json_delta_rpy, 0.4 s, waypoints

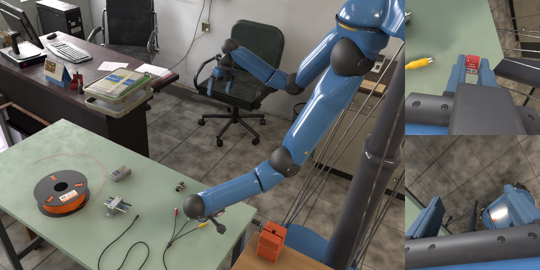R 587 -205 1050, 16 2 -99, -60 -79 -11, 94. L 388 332 861, -14 -69 -71, -66 -47 58, 23. Base. Camera 134 1196 1852, 29 -76 -58, -93 -37 3

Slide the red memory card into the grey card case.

{"right": {"position": {"x": 0.3, "y": 0.1, "z": 0.9}}, "left": {"position": {"x": 10.2, "y": 14.9, "z": 15.0}, "rotation": {"roll": 12.4, "pitch": 18.8, "yaw": 25.3}, "grip": 0.00}}
